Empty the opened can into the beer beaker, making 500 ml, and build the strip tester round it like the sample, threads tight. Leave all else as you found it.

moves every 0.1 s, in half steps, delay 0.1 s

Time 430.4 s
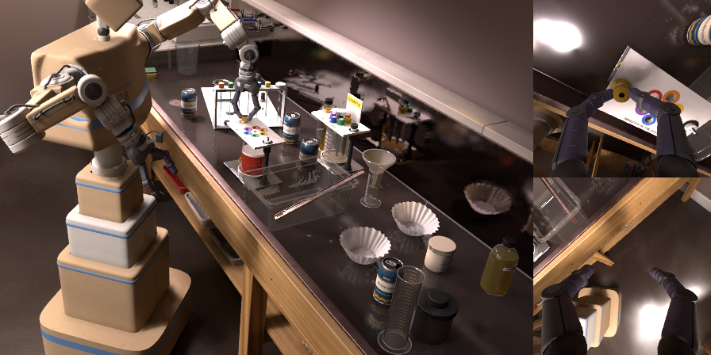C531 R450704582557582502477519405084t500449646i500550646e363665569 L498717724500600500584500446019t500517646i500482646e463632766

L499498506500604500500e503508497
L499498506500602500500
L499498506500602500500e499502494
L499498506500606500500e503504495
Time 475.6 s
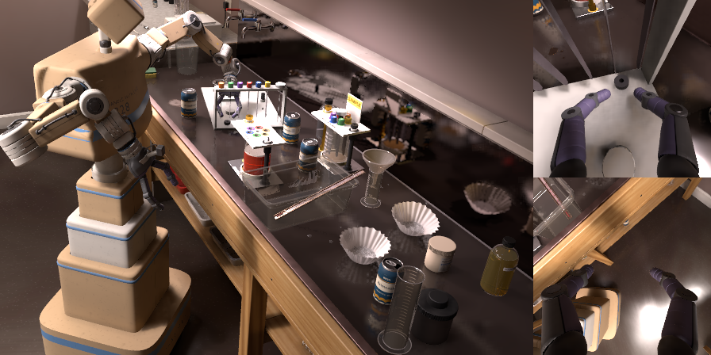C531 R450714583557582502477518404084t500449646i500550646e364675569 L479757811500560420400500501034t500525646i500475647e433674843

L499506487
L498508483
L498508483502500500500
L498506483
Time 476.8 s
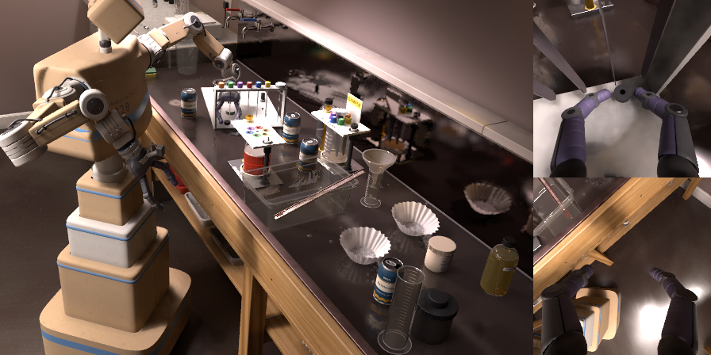C531 R450714583557582502477518404084t500449646i500550646e364675569 L480760803499561420400500501034t500525646i500475647e434675842

hold
L498496500
hold
Lt500495500i500505500
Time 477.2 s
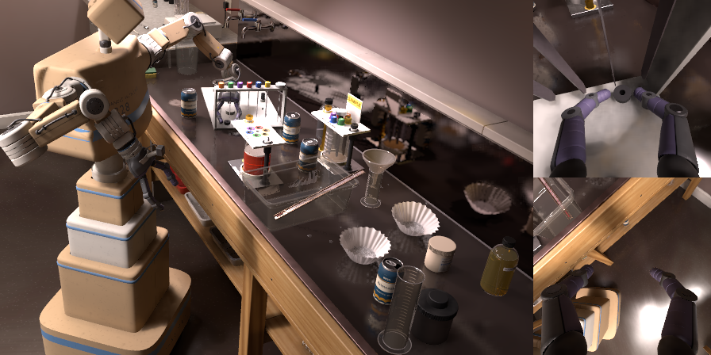C531 R450714583557582502477518404084t500449646i500550646e364675569 L480760803499561420400500501034t500525646i500475647e434675842

hold
Lt500495500i500505500
Lt500495500i500505500
Lt500495500i500505500
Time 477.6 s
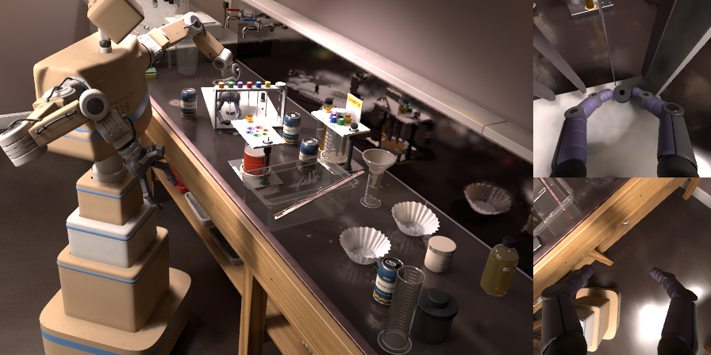C531 R450714583557582502477518404084t500449646i500550646e364675569 L480760803499561420400500501024t500520646i500480647e434675842

Lt500496499i500506498
Lt500489495i500518492
Lt500481491i500529486
Lt500479490i500530485
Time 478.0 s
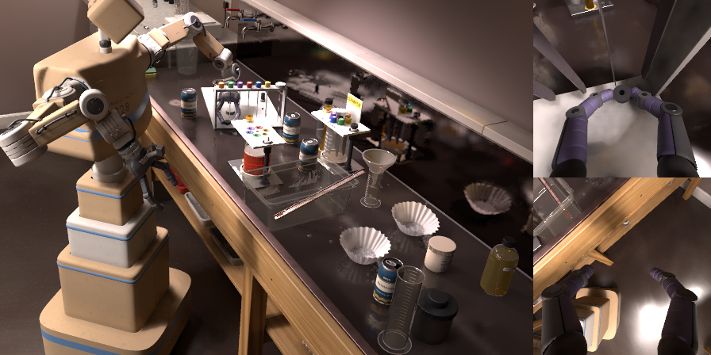C531 R450714583557582502477518404084t500449646i500550646e364675569 L480760803499561420400500501020t500519646i500482646e434675842

L498494501t500479490
L497492505
L498486518
L497480532
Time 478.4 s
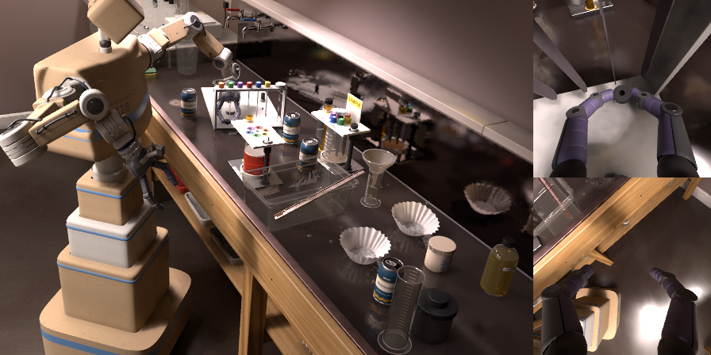C531 R450714583557582502477518404084t500449646i500550646e364675569 L480760804499560420400500501019t500518645i500483645e434675842

L496466542
L497450547
L499428541
L497410532
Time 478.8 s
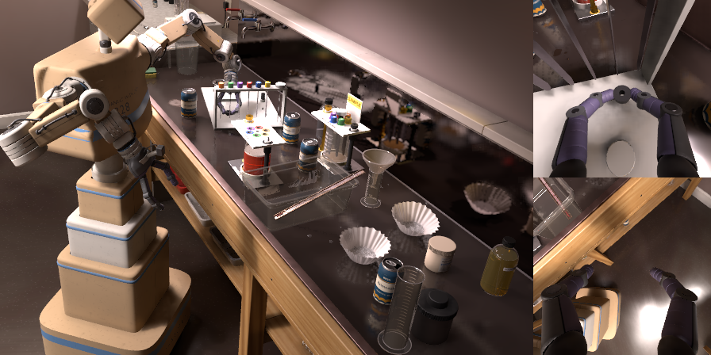C531 R450714583557582502477518404084t500449646i500550646e364675569 L480752813500561420400500500019t500518645i500483645e433672843

L495392521
L497376514
L496370507
L497364503
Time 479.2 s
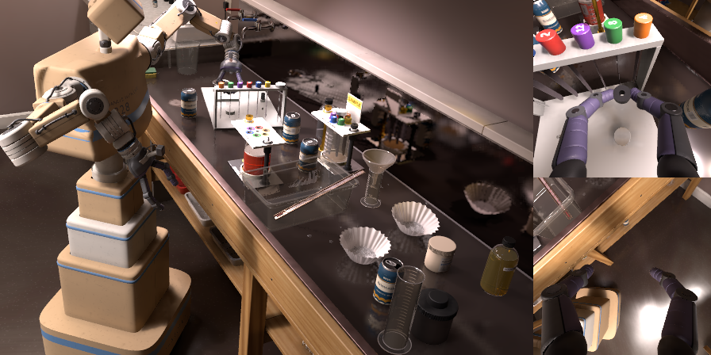C531 R450714583557582502477518404084t500449646i500550646e364675569 L480725818500561421400500500018t500517645i500483645e427656841

L498368501
L498378500
L498408500
L498440500
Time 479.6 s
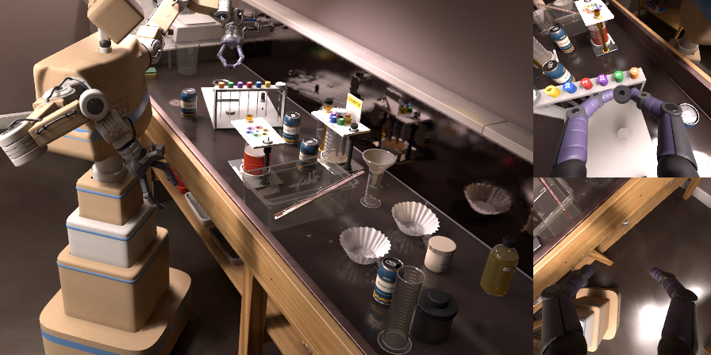C531 R450714583557582502477518404084t500449646i500550646e364675569 L480703819500561421400500500018t500517645i500483645e423646838

L498472500
L498490500
hold
hold
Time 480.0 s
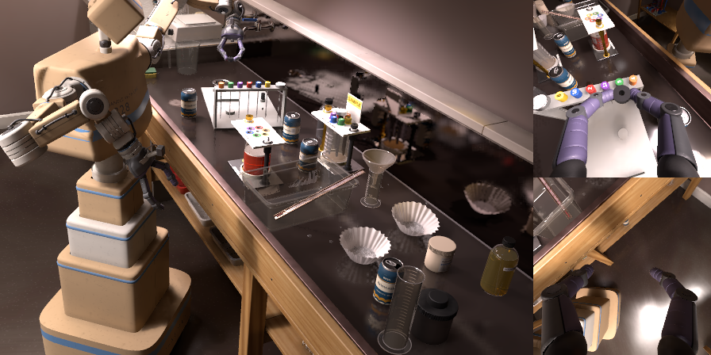C531 R450714583557582502477518404084t500449646i500550646e364675569 L480698819499561421400500500018t500517645i500483645e423643836

hold
hold
hold
L498500500
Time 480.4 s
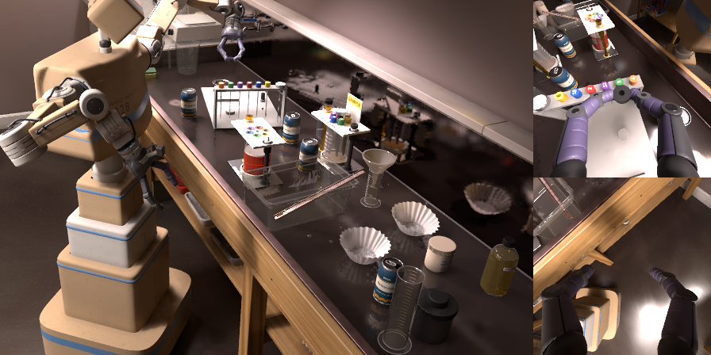C531 R450714583557582502477518404084t500449646i500550646e364675569 L480698819499561420400500501018t500517645i500483645e423643836

hold
hold
L496496499
hold
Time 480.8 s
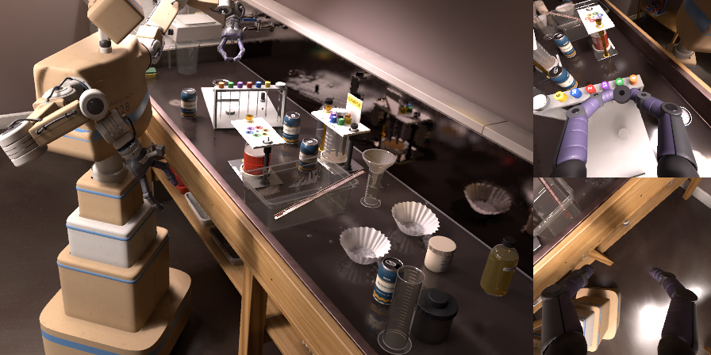C531 R450714583557582502477518404084t500449646i500550646e364675569 L480698819499560420400500501018t500517645i500483645e423643836

R498488500e502490500 L496488499e500494500
R498474501e502474500 L498474500e504478499
R498458501e502462500 L498458500e509462496
R498448500e504456501 L496448499e512454493
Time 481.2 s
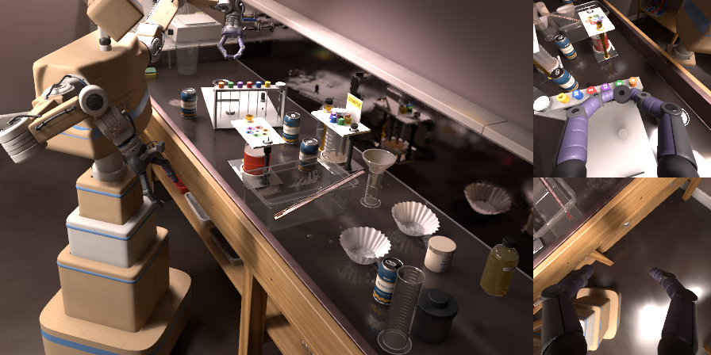C531 R450711583557582502477518404084t500449646i500550646e364673569 L480694819499561420400500501018t500517645i500483645e423641836

R498448500e504456501 L496446499e512454493
R496454499e502458500 L498452500e509458496
R496456499e502458500 L498456500e509460496
R498458500e502460500 L498458500e509460498
